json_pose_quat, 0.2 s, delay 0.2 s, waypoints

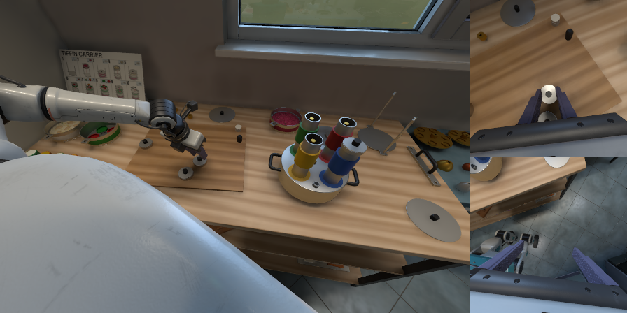R 269 -349 305, 0 0 -100, 0 -100 0, 128. L 417 423 57, 36 7 -93, 19 -98 0, 36. Base. Head 36 49. Camera 133 46 556, 53 39 -75, 59 -81 0
{"right": {"position": [0.269, -0.349, 0.305], "rotation": [0.000, 1.000, -0.001, 0.000], "gripper": 0.128}, "left": {"position": [0.417, 0.423, 0.057], "rotation": [0.017, -0.978, -0.094, -0.187], "gripper": 0.036}, "base": [0.000, 0.000, 0.000], "head": [0.630, 0.849]}

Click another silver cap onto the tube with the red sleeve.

{"right": {"position": [0.270, -0.349, 0.305]}, "left": {"position": [0.416, 0.425, 0.041], "rotation": [0.017, -0.977, -0.095, -0.188]}, "base": [0.000, 0.000, -0.001], "head": [0.616, 0.848]}
